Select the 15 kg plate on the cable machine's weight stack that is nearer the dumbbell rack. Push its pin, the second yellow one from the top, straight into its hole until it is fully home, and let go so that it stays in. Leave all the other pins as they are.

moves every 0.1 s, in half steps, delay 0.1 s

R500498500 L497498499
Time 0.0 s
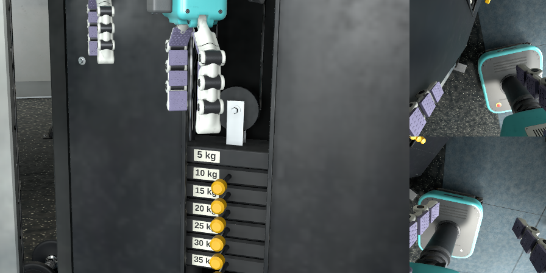C512 R494531418500600500527500404116e442390398 L457522494500600500527500404116e404382477

R503504512503496501500
R509512529508490503500
R518528558515480504500 L500496500
R525542583523472507500
R527554602529464506500
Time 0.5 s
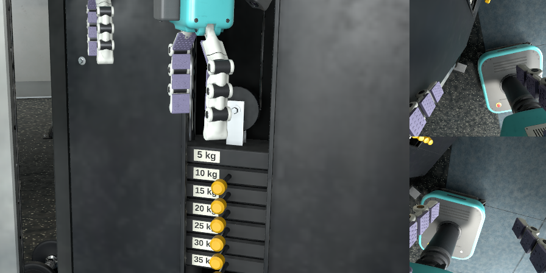C512 R496534425498600506535506406116e447394401 L457522494500600500527500404116e404382477

R524560610532460507500
R518562611533460509500
R510562610533460509500
R503562604533460509500
R496562601535458508500
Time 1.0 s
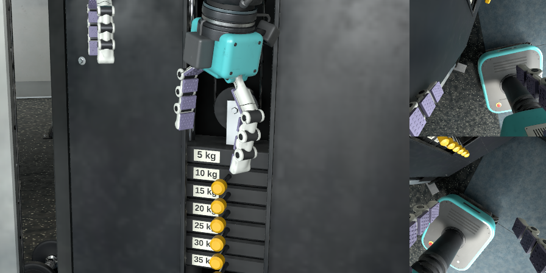C512 R500547446487596525557528423116e460408409 L458522495500600500527500404116e404382477

R489562595535458508500
R482564592535458508500
R475564584533460509500
R469564578533460509500
R463562572533460509500
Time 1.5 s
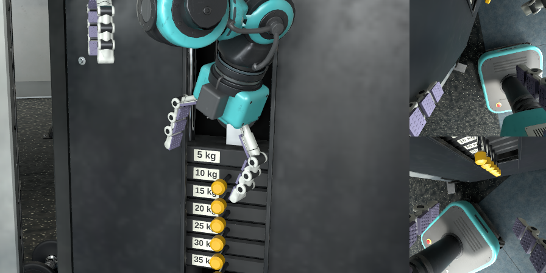C512 R497560464473587540573546450116e469426416 L458522495500600500527500404116e404382477

R457562566533460509500
R458554552530464508500
R464542536523472507500
R475524522515482504500
hold
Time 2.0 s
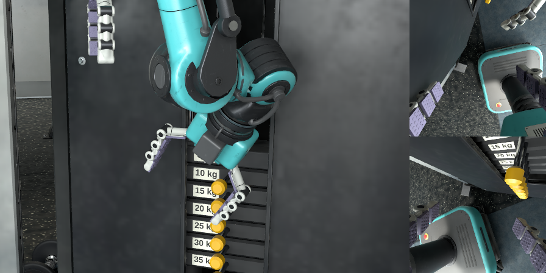C512 R490571475458577547579557477116e473443421 L458522495500600500527500404116e404382477

hold
hold
R499498498
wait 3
R499496498
R499494498
hold
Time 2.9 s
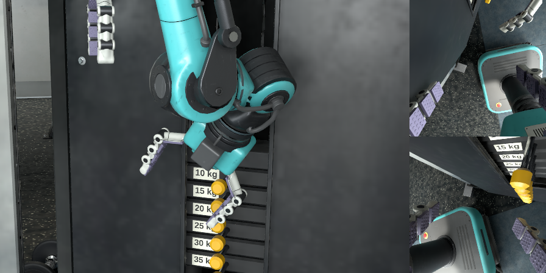C512 R489571475457577548579557479116e473444422 L457522495500600500527500404116e404382477

hold
hold
R499498503
R503498516
R508500532501500502500
R511500543
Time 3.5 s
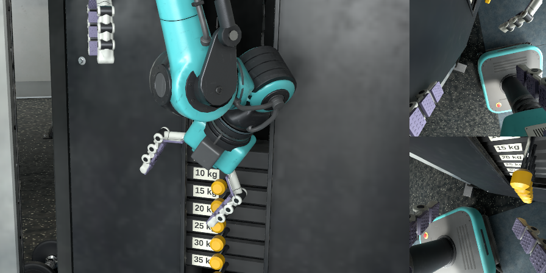C512 R489571476457577548579557479116e473444422 L457522495500600500527500404116e404382477

R513500549
R513498547
R511496543
R511496539
R511496539
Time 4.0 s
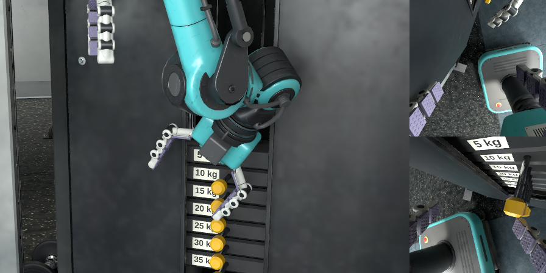C512 R492572485456576548579558479116e471447426 L457522495500600500527500404116e404382477

R512496541502498499500
R511496539
R509496533
R508496527
hold
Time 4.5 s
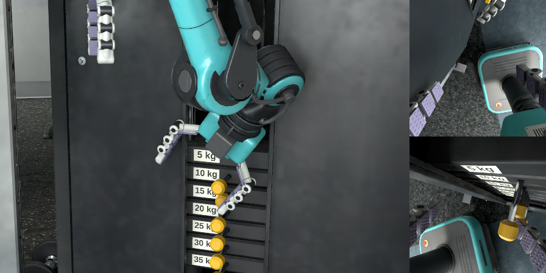C512 R494572492456577547578558478116e470449428 L457522495500600500527500404116e404382477

R503496516
hold
hold
R497496493
R489496470 L497498499
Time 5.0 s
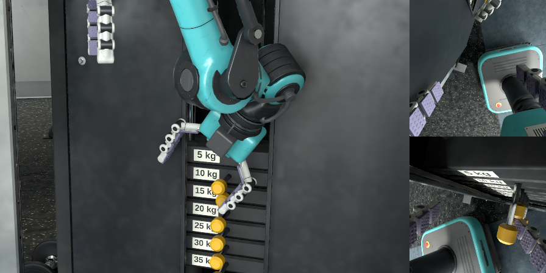C512 R494572492456577547577559476116e470449429 L457522494500600500527500404116e404382477

R480496437
R473496407
R477492387 L498496496
R485486380
R505478381
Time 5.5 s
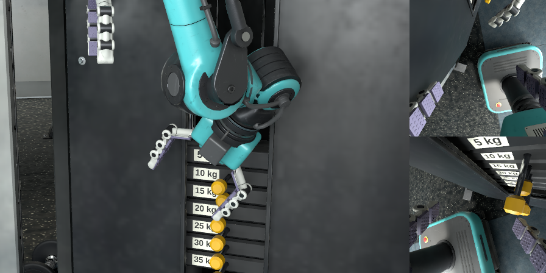C512 R491571476457576548579558479116e473444422 L457522494500600500527500404116e404382477

R523470386
R536466400
R537466413
R531472433
R524478452
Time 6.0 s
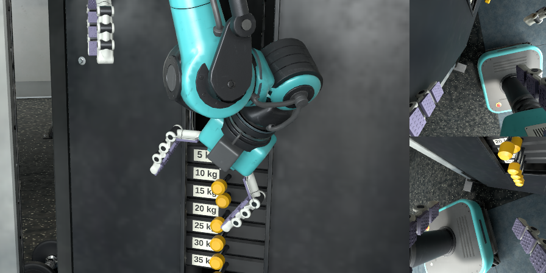C512 R496566457456576548579558480116e477439409 L457522494500600500527500404116e404382477

R514486472
hold
hold
R499496498
hold
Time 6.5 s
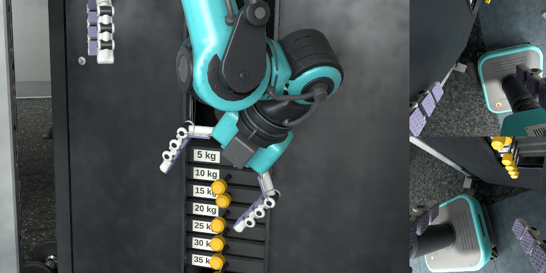C512 R498564453456576548579558480116e477438407 L457522494500600500527500404116e404382477

hold
hold
hold
hold
hold
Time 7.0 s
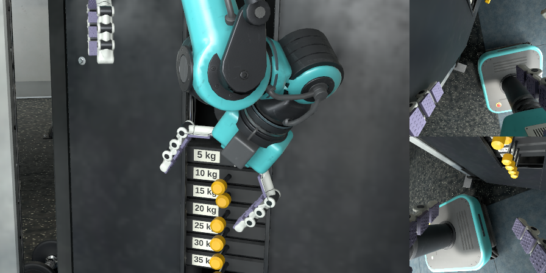C512 R498564453456576548579558480116e477437407 L457522494500600500527500404116e404382477

hold
hold
hold
hold
hold
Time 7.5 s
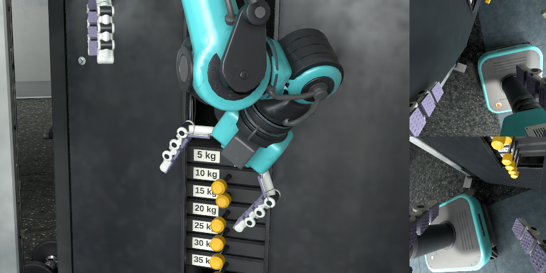C512 R498564453456576548579558480116e477437407 L457522494500600500527500404116e404382477

done
